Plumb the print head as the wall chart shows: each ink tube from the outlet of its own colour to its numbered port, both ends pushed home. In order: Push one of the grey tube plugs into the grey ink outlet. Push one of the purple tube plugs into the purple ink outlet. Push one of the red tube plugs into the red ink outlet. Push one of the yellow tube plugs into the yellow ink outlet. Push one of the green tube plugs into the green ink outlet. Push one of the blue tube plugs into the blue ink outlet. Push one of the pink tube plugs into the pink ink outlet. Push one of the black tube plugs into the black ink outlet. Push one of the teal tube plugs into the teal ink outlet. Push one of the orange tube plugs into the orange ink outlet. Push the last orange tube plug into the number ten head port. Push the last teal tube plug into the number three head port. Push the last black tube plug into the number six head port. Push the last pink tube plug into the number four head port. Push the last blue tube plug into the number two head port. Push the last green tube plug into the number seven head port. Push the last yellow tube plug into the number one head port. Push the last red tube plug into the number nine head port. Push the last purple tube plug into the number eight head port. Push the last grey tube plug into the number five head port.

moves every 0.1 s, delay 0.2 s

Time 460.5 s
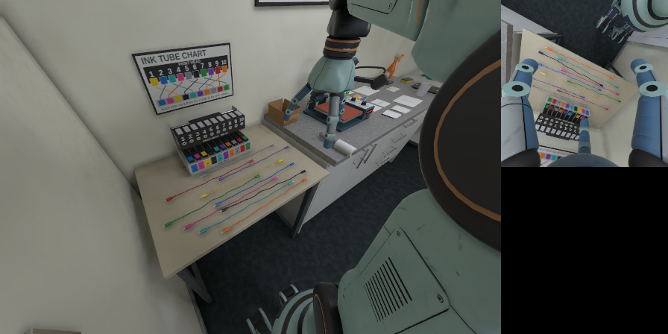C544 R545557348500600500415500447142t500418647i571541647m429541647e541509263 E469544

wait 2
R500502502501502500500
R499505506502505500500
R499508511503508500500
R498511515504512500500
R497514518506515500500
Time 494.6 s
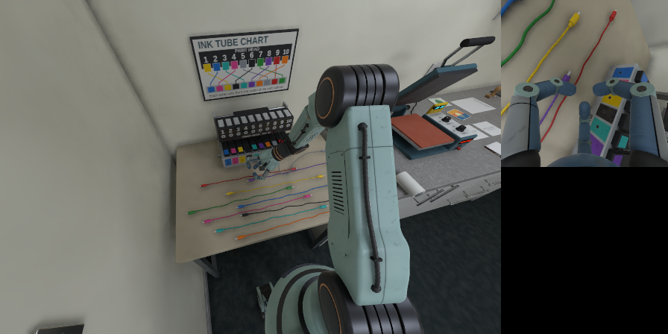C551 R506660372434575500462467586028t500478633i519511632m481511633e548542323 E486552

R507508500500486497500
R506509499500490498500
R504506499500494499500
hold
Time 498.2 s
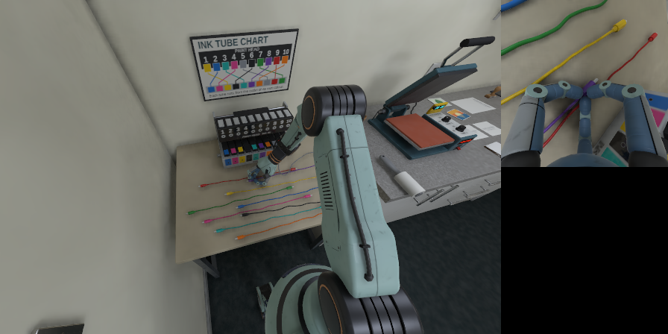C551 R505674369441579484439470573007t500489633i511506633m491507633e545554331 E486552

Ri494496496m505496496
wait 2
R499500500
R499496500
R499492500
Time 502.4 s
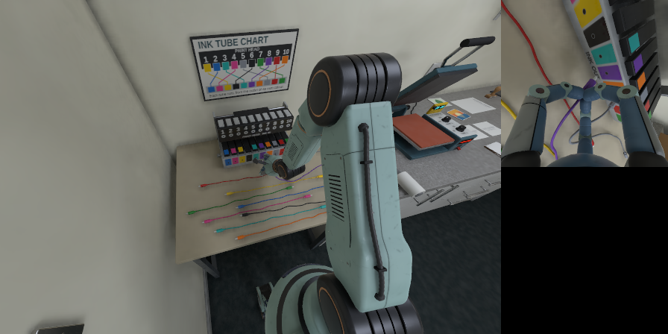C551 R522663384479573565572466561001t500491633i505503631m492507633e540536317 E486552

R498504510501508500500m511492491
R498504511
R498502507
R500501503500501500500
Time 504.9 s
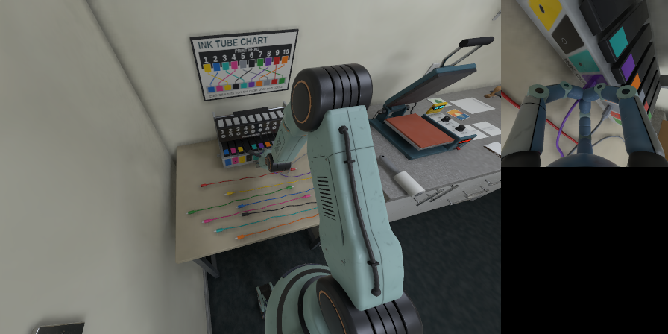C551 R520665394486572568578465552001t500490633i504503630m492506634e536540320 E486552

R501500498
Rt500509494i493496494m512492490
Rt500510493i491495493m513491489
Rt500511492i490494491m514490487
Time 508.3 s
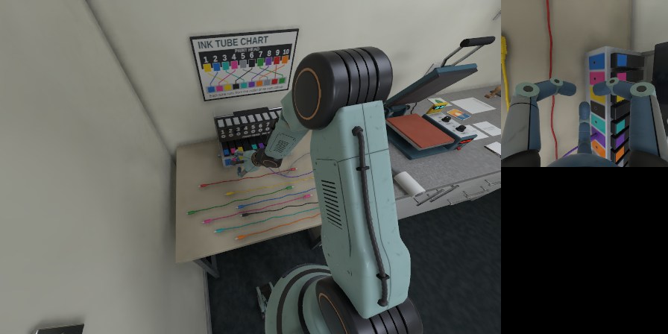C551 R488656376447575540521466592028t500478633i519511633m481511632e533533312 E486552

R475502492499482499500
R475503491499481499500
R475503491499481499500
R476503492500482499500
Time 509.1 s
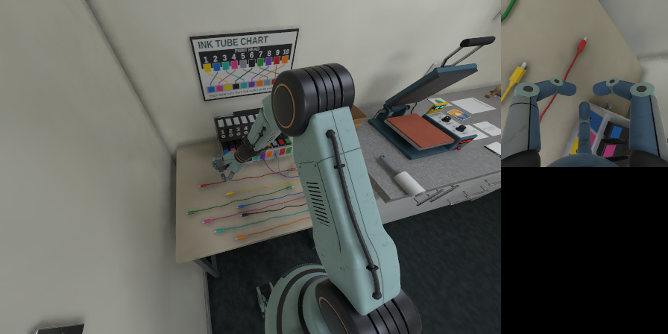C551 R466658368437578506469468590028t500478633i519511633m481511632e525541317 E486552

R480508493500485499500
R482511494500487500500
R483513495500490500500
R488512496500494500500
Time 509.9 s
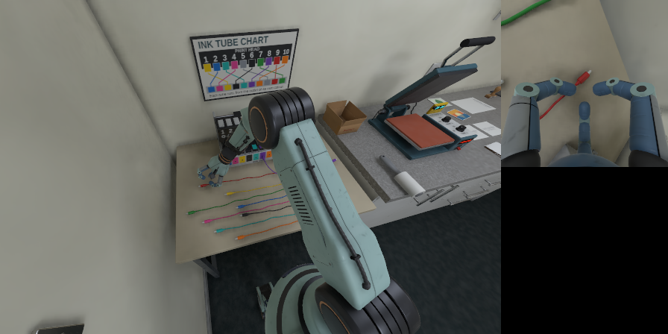C551 R452666363440579485441469575028t500478633i519511633m481511632e516553322 E486552

hold
hold
hold
R495504498t500502499i498499499m502499499
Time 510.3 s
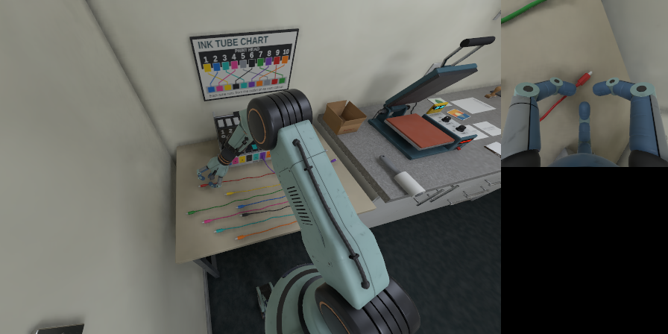C551 R452667363440579485441469575028t500478633i519511633m481511632e516553322 E486552

R491508495t500504498i495497497m505497497
R491511495t500502499i498499499m501499499
R494512497t500503499i496498498m503498498
R497511498t500499501i502501502m499501502
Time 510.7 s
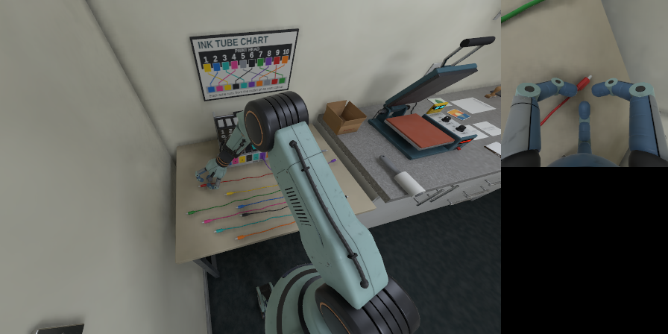C551 R449670361440579485441469575022t500481631i516509631m484509631e514555322 E486552

R499510499m499501502
R500507500
R500505500
Rt500499501
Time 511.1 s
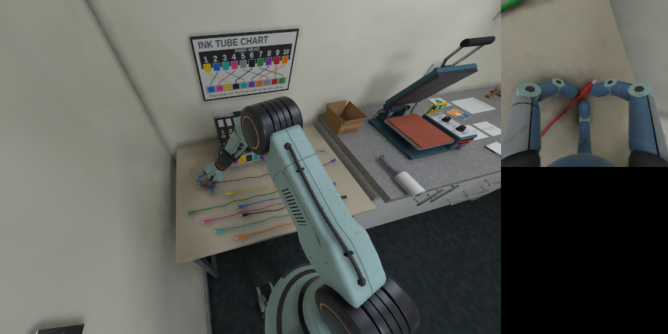C551 R448673361440579485441469575023t500481632i518510633m483510632e513558323 E486552

R500504500500499500500t500498502m498500501
Rm498499501
Rt500497502
Rt500504501i495498500m502497501
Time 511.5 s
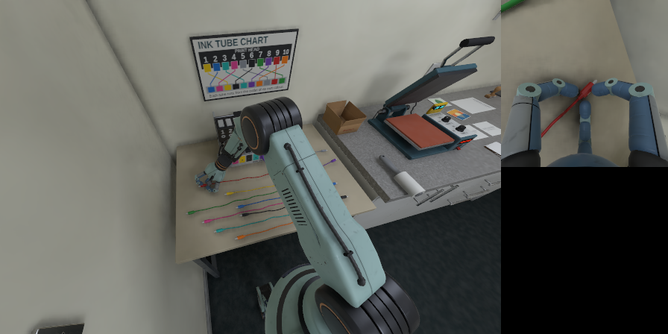C551 R448673361441579485441470575023t500481632i518510633m483511632e513558323 E486552

Rm503497501
Rt500505500
Rt500504500i495497500m504496500
Rt500504500i496497500m504496500
Ri496497500m504496500
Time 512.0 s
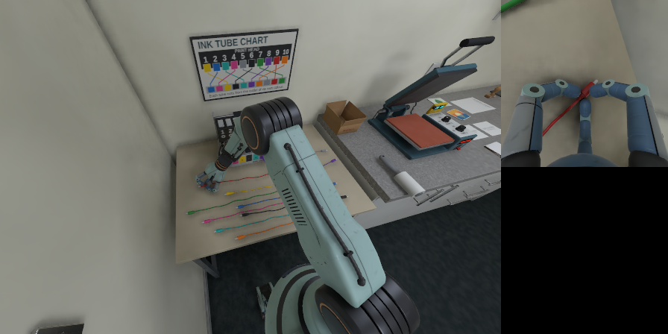C551 R448674361441579485441470574014t500486632i513508633m487509633e513558323 E486552

Rt500504501i495497500m504496500
R499503500t500501499i497498498m502498498
Rt500503498i494497496m504496496
Ri494497495
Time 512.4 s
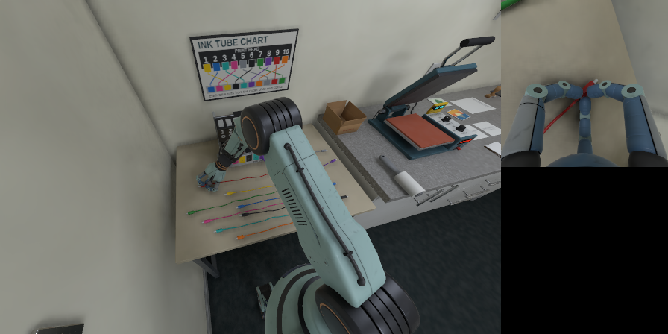C551 R448674361440579485441469574008t500489633i511506634m490507634e513558323 E486552

hold
Rt500503498i497498499
hold
R499502500i499500501
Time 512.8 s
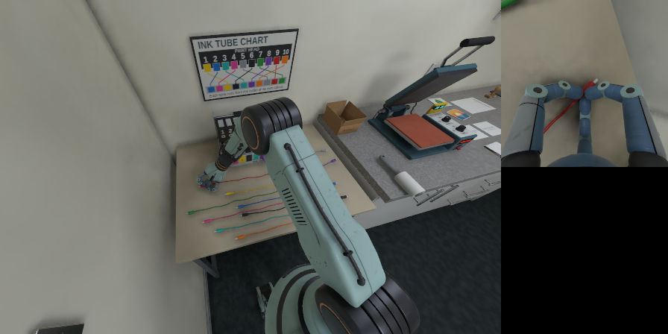C551 R448674361440579485441469574006t500489632i508505631m491507632e513558323 E486552

R499500500
R499497499
R499493499t500503497
R499491500t500504497i499499500m504496497
R500491500i495497496m506496496
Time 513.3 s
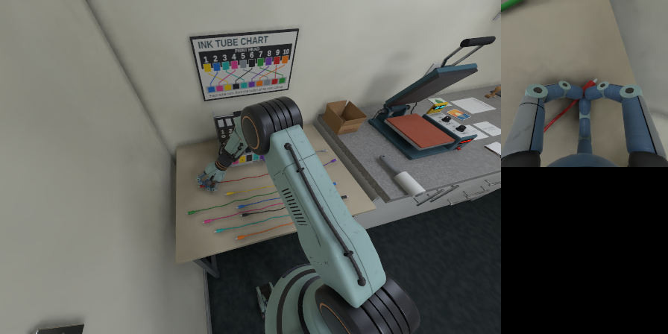C551 R448672361440579485441469574005t500489632i508505632m491506632e513557323 E486552

R500493500t500505498
Rt500505497i494496495m507495495
R500499500t500505497m507495495
Ri496498498m506495495
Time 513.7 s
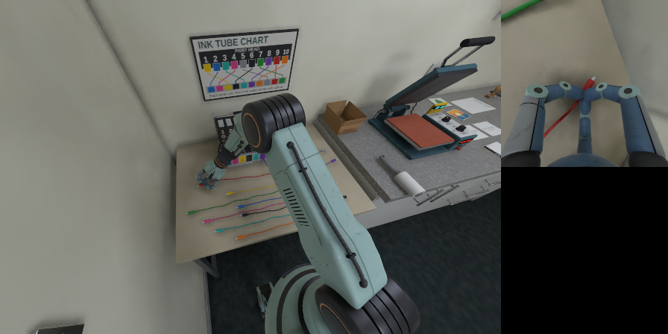C551 R448669361440579485441469574002t500490632i505503629m492506632e513555322 E486552

Rt500506496i495497497m508494494
R499500500t500507496i494496496m509493493
R494499499
R488497497
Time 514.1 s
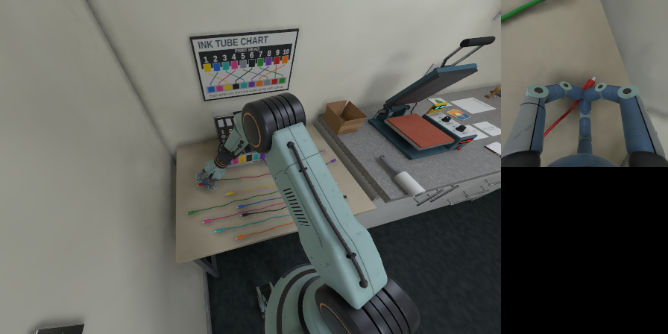C551 R448669361440579485441469574001t500490632i505503630m492506632e513555322 E486552

R482495495i493496495m510493492
R478492495
R473487494500501501500
R469482493500502502500
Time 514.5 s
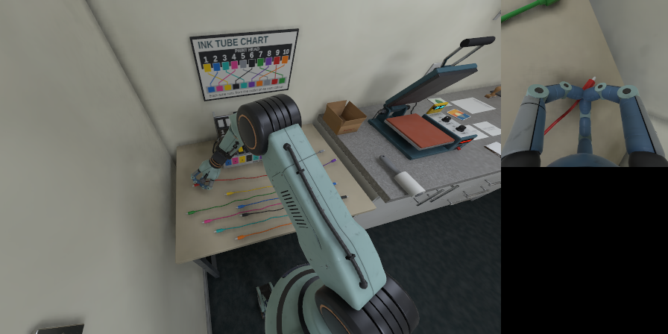C551 R441667359441579485441470574001t500490632i505503630m492506632e510555320 E486552

R468474493500503503500
R470468494499504504500
R476461497499506505500
R483456500499508505500
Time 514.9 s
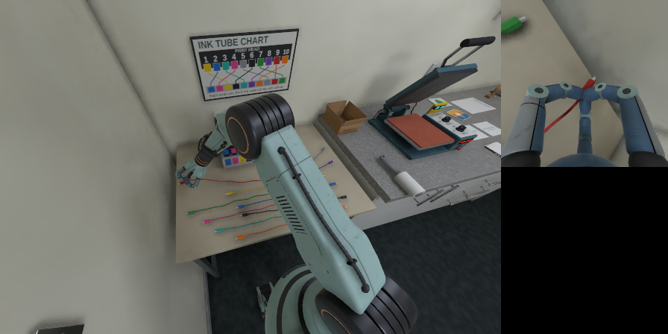C551 R427656356437576487445468577001t500490632i505503630m492506632e506551314 E486552

R490453502499508506500
R496452503499508507500
R500452505500509507500
R502452506500510507500
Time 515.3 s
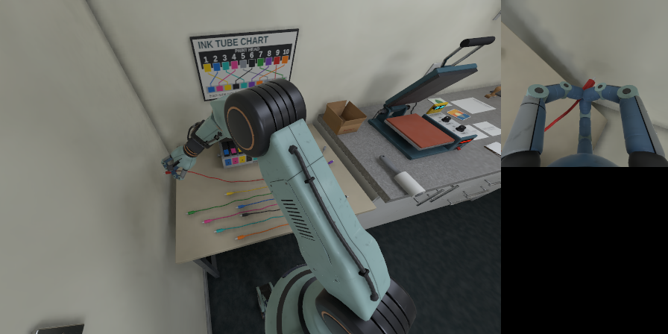C551 R422636357429570494458465584001t500490632i505503630m492506632e510540307 E486552

R503452507500511507500
R503453508500511508500
R504453509501512508500
R504454509501512508500
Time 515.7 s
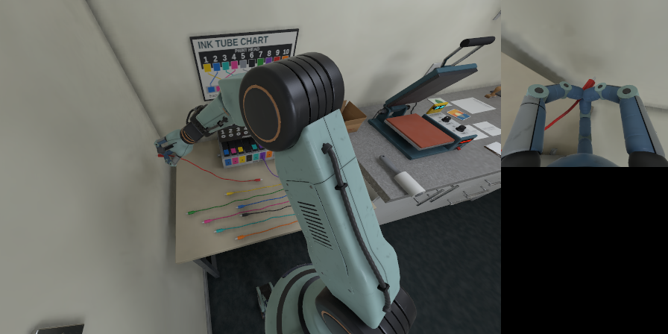C551 R423614360422562507477461589001t500490632i505503630m492506632e517529299 E486552

R504452509501512508500
R505454510502512508500
R505455510503512508500
R504458509503512507500
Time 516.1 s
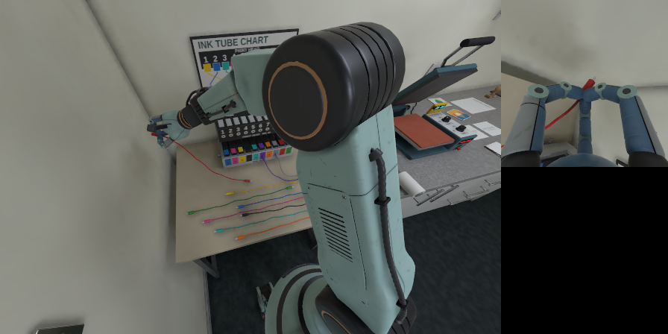C551 R425591365417550525501457590001t500490632i505503630m492506632e524521291 E486552

R504463508502511506500
R504468508502510506500
R503473507503508505500
R502479506502506504500
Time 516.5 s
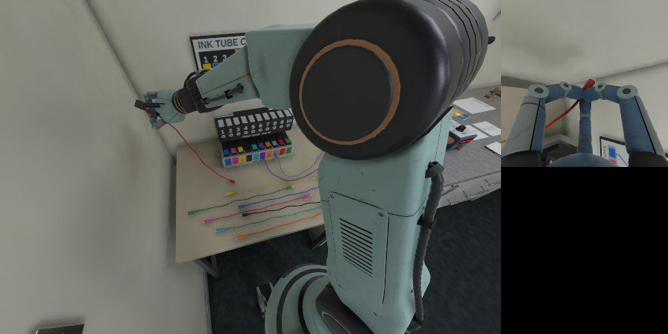C551 R427575369418542540519455587001t500490632i505503630m492506632e528516284 E486552

R502483504502505503500
R501488503502504502500
R500493502
R500497501
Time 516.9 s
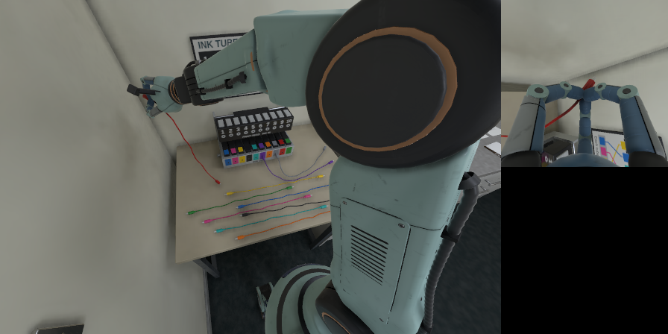C551 R428568371420537546527454584001t500490632i505503630m492506632e530514281 E486552

hold
hold
hold
hold
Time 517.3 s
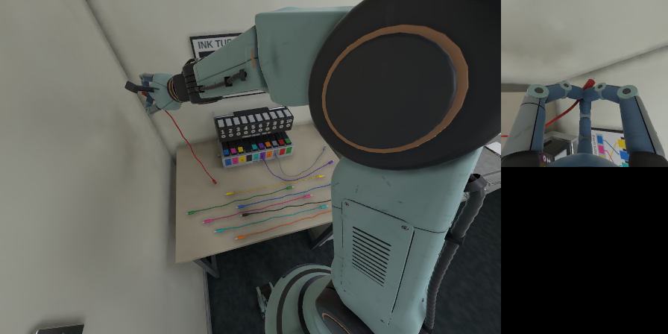C551 R428568371420537546527453584001t500490632i505503630m492506632e530514281 E486552

R500498501501502501500
R500495501502503503500
R499492501502504505500
R500490503503506506500
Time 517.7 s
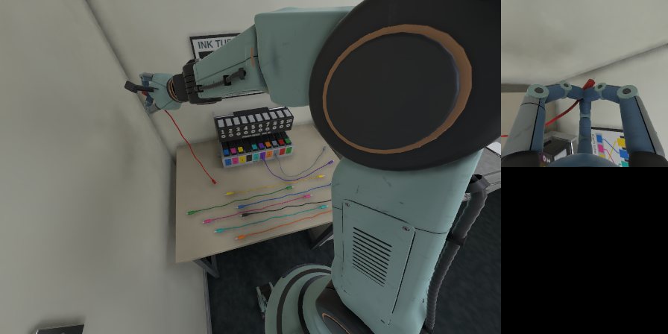C551 R428567372420535549530453583001t500490632i505503630m492506632e530514280 E486552

R501489504505508506500
R503488505506509507500
R507488506506511508500
R513488508507514508500
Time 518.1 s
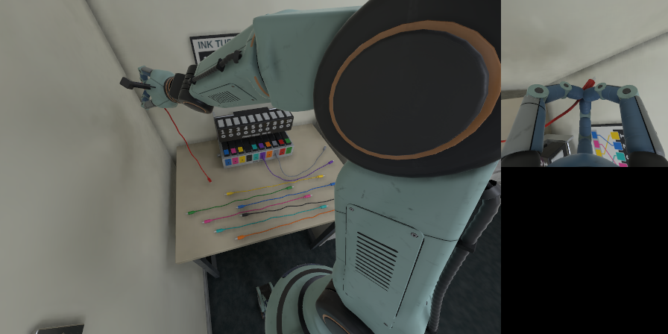C551 R429561374424522561546451574001t500490632i505503630m492506632e530513279 E486552

R524496511506516506500t500509494i492495494m511492491
R534504513503516503500i491495493m512491490
R542513514500515500500t500511492i489494491m514491488
R545520512498513498500
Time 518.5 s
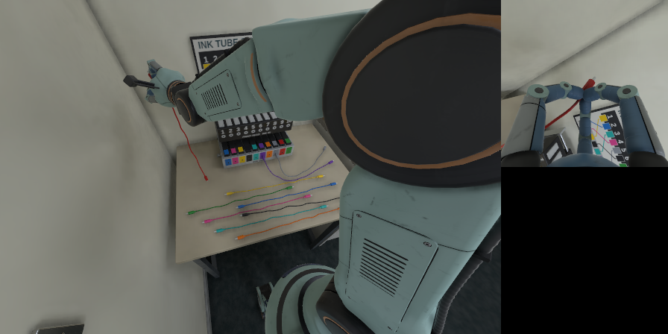C551 R438560378436513576562451561001t500490632i505503630m492506633e532512276 E486552

R544525510497511498500
R543529509496510497500m514490488
R543531508495508497500
R542531506495507497500
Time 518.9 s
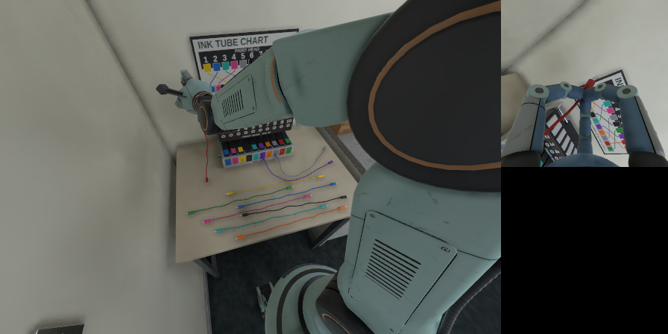C551 R458570383450518585570451551001t500490632i505503630m492506633e535511275 E486552

R541532505495507498500t500509494i491495493m512491490
R540533505495507498500t500510493i490494492m513491489
R540534505495506497500t500509494i491495493m512491490
R539534504495506497500i492495494m511492491
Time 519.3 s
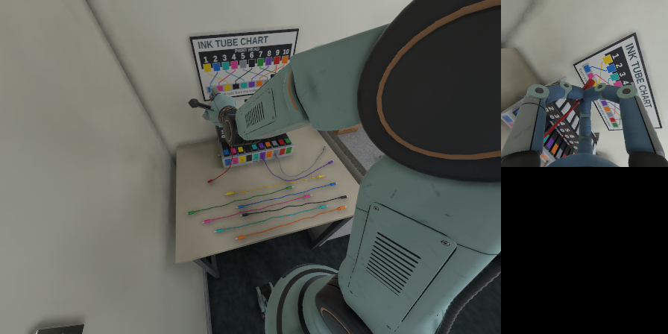C551 R476585385460526588573452548001t500490633i505503630m492506633e537511277 E486552

R539535503494506498500t500508495i493496495m510493492
R539535503494505498500
R539535503494505498500
R539536503494505498500
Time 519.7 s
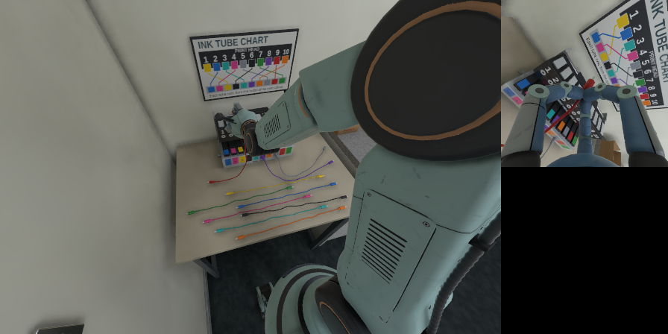C551 R494600387467534588575453546001t500491633i505503630m492506633e539513282 E486552

R539536502494504498500
R538535502494504498500
R538535501494504498500
R538537501494504498500
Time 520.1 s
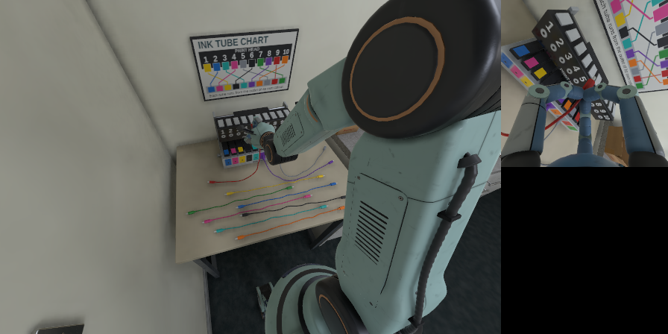C551 R511616388474543587577455546001t500491633i505503630m492506633e540516290 E486552

R538537501493504498500
R537537500493503498500
R537538498493502498500m511492491
R536538498492502498500
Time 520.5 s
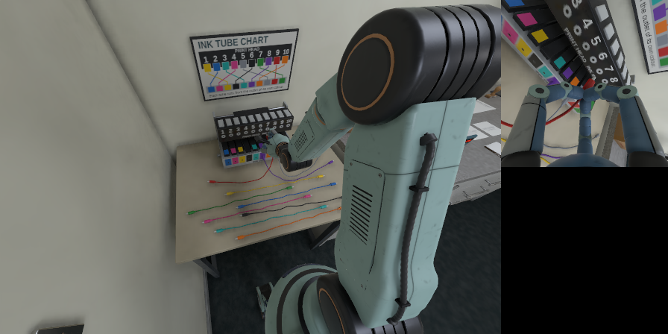C551 R530635388480553582578458546001t500491633i505503630m492506633e545522301 E486552

R535539499492502498500
R533539499493502498500
R528539501493502498500
R521538504494501498500
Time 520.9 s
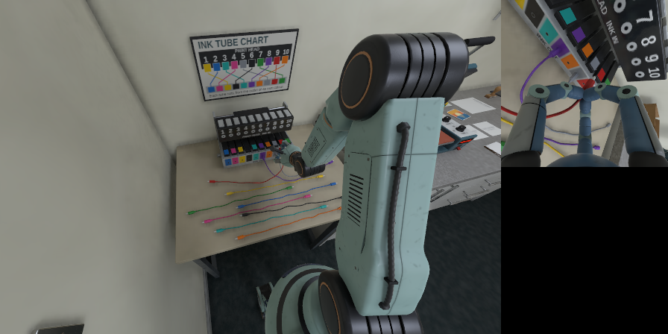C551 R543650388483561577578461548001t500491633i505503631m492506633e551530312 E486552

R511531510496501499500t500509494i492495494
R502522515t500508494
R498513516t500509493i491495493m512491490
R497506513t500508494i492495494m511492491
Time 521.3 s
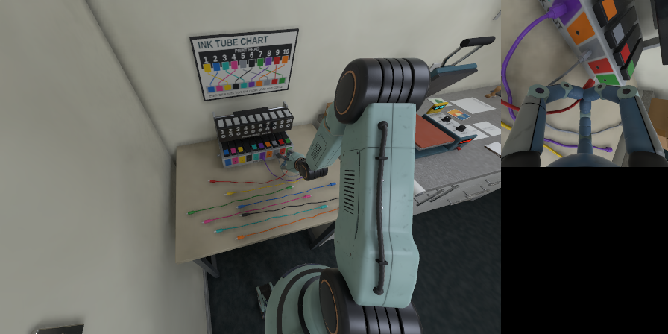C551 R548664393485566574578463550001t500491633i505503631m492506633e554540321 E486552

R498502507
R499501503
hold
hold
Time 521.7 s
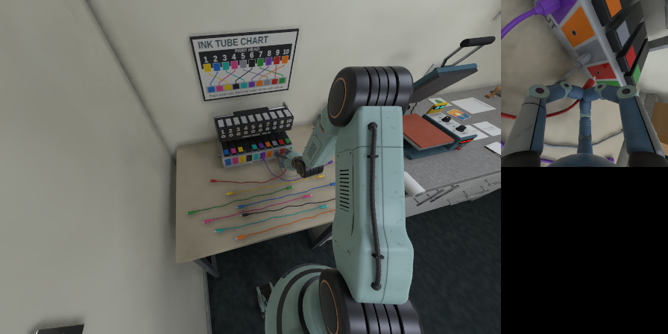C551 R548665396485566574578463550001t500491633i505503631m492506633e554542323 E486552

hold
hold
hold
hold
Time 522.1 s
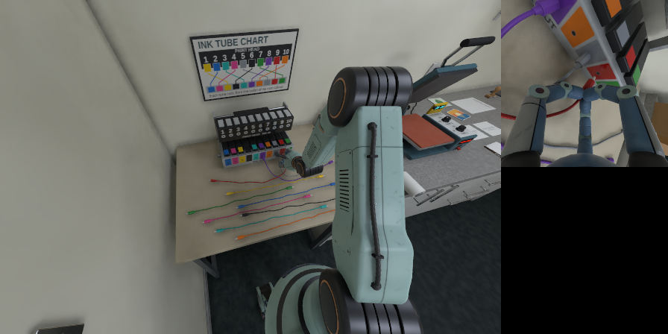C551 R548665396485566574578462550001t500491633i505503631m492506633e554542323 E486552

hold
hold
hold
hold
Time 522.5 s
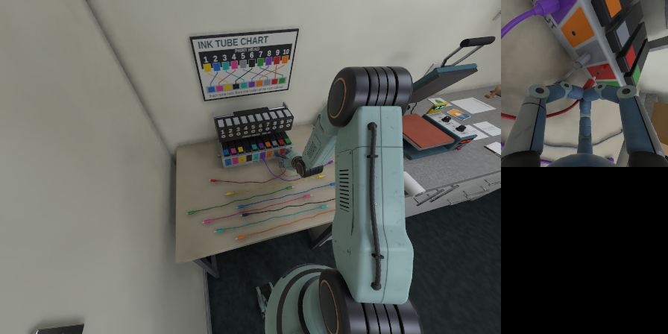C551 R548665396485566574578462550001t500491633i505503631m492506633e554542323 E486552

hold
hold
hold
hold
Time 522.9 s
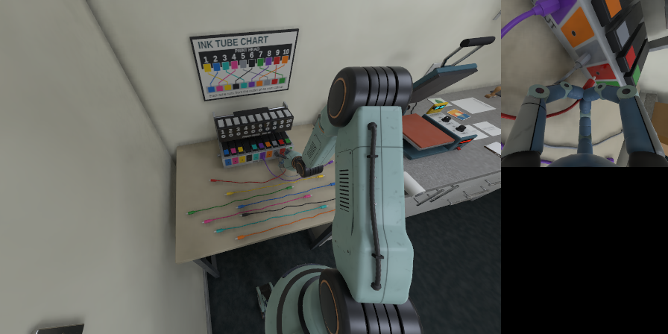C551 R548665396485566574578462550001t500491633i505503631m492506633e554542323 E486552

hold
hold
hold
hold
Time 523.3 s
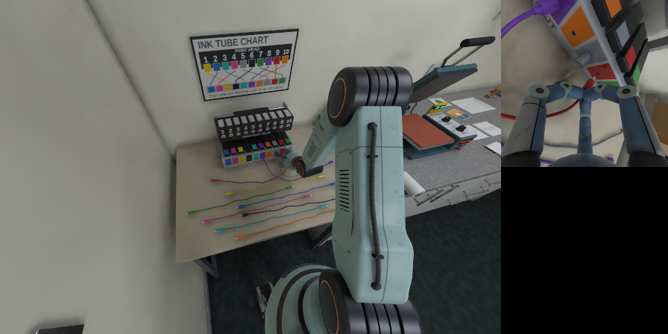C551 R548665396485566574578462550001t500491633i505503631m492506633e554542323 E486552

hold
hold
hold
hold
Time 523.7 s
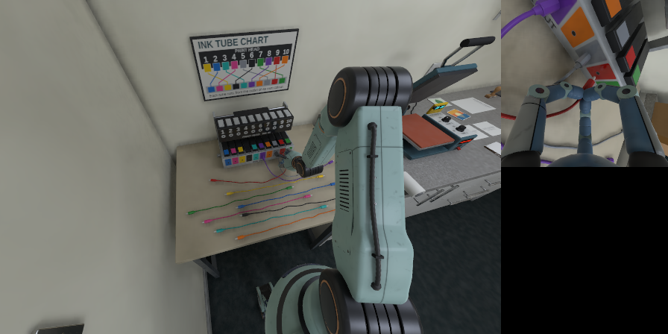C551 R548665396485566574578462550001t500491633i505503631m492506633e554542323 E486552

hold
hold
hold
hold
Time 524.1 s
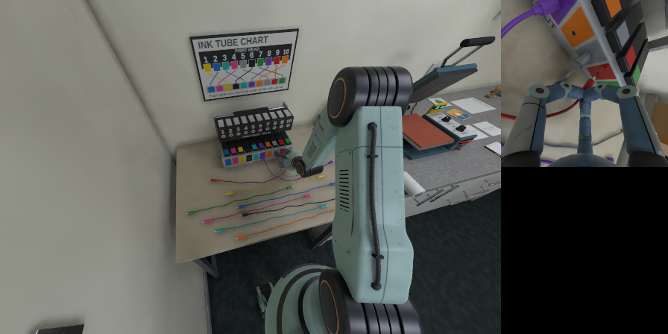C551 R548665396485566574578462550001t500491633i505503631m492506633e554542323 E486552

hold
hold
hold
hold
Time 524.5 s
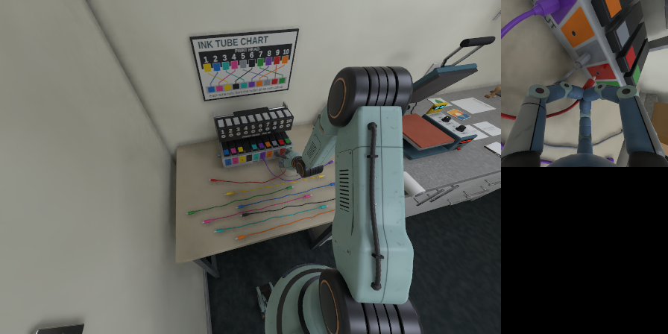C551 R548665396485566574578462550001t500491633i505503631m492506633e554542323 E486552

R499499501
R498498502500501500500
R498499503
R499500503
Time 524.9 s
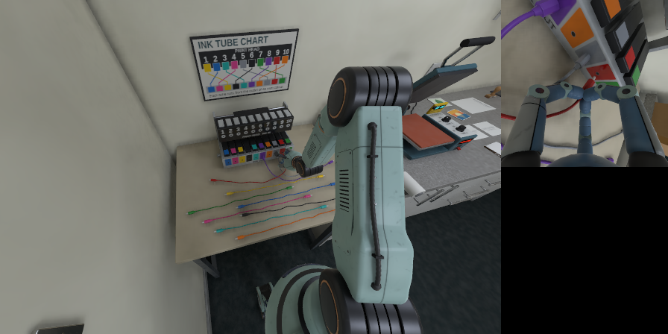C551 R547665396485566574579463549001t500491633i505503631m492506633e553542323 E486552

R499500504
R499500505
R498500507
R498500508
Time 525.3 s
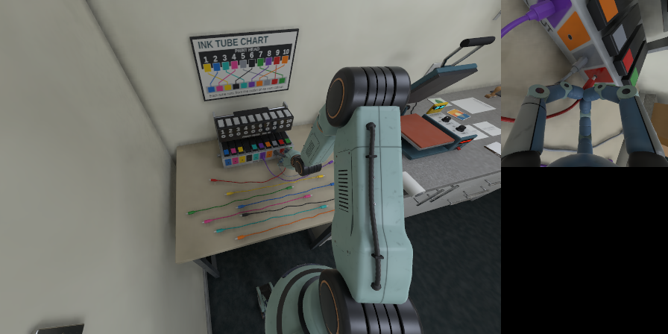C551 R547665398485566574579463549001t500490633i505503631m492506633e553542323 E486552

R498500509t500510493i491495493m512492490
R498500510i490494492m514491489
R497500511t500512492i489494491m515490487
R497500512
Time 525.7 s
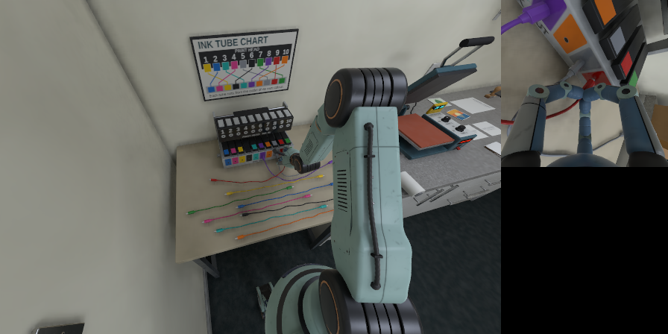C551 R546665400485566573579463549001t500490633i505503630m492506633e552543324 E486552

hold
hold
R499500505
R500500501
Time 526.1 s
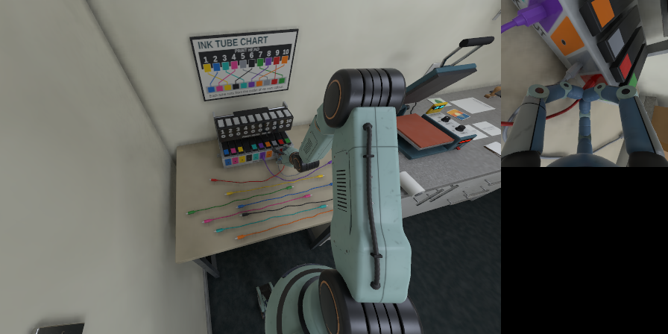C551 R546665401485566573579463549001t500490633i504503630m491506633e552543325 E486552

R501500499
R501500498
R501500497
Rt500509494i492495494m512492491
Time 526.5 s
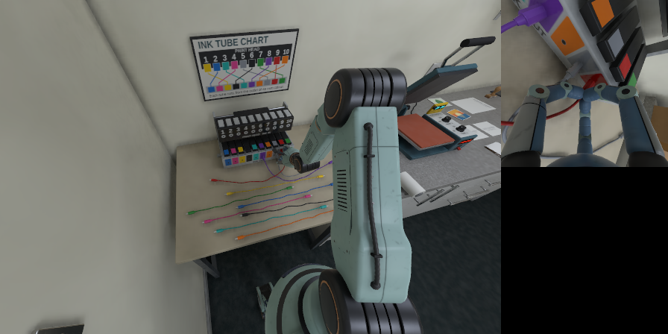C551 R546665400485566574579463549000t500491633i505503631m492506634e553543324 E486552

Rt500510493i491494493m513491489
Rt500511492i489493491m514490488
Rt500512491i488493490m516489486
hold
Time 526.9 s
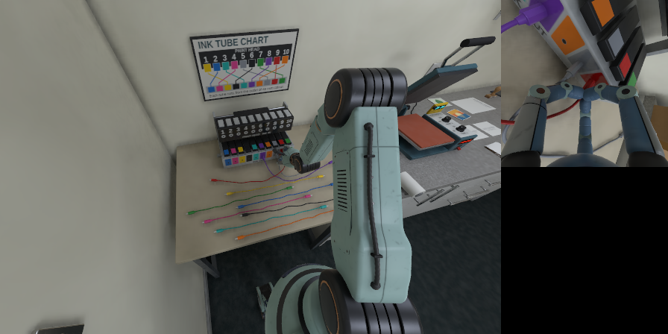C551 R546665400485566574579462549000t500491634i505503631m492506634e553543324 E486552

hold
Rt500511492i489493491m514490487
Rt500504495i496498496m507494493
Rt500497498i505502500m498499497
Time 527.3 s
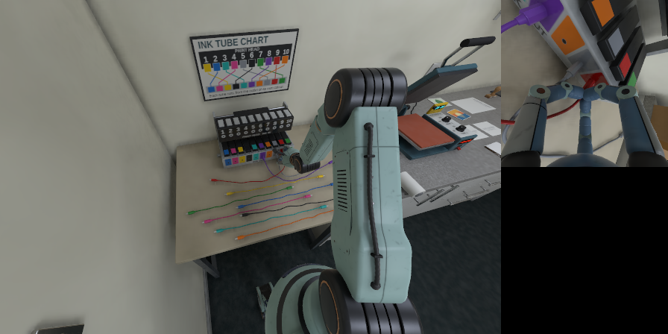C551 R546665400485566574579462549000t500491634i505503631m492506634e553543324 E486552

Rt500494499i508504501m495501498
Rt500494500m494501499
Rt500494501
Rm498501501
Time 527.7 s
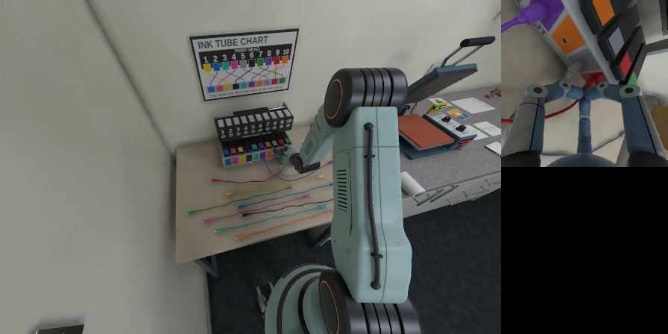C551 R546665400485566574579463549009t500487632i511506632m489506632e553543324 E486552

hold
hold
Rt500498501
Rm501500500
hold
